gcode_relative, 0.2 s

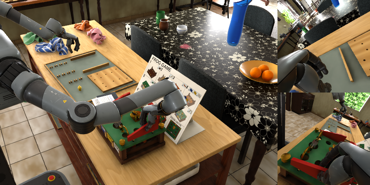R 489 -455 163, -25 4 -97, 7 100 2, 5, tips 17 36 124, 24 57 125, 6 57 124, -14 43 56. L 540 391 175, 0 0 -100, -96 -26 0, 21, tips 17 -28 124, 25 -66 124, 6 -66 125, -13 -41 66. Base. Camera -54 -1170 983, 47 66 -58, 81 -58 -1

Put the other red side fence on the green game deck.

T1 G91 G1 X-0.1 Y-0.3 Z-0.2 A0.0 B0.0 C0.0 S0.0
T2 G91 G1 X0.0 Y0.0 Z0.0 A0.0 B0.0 C0.0 S20.7
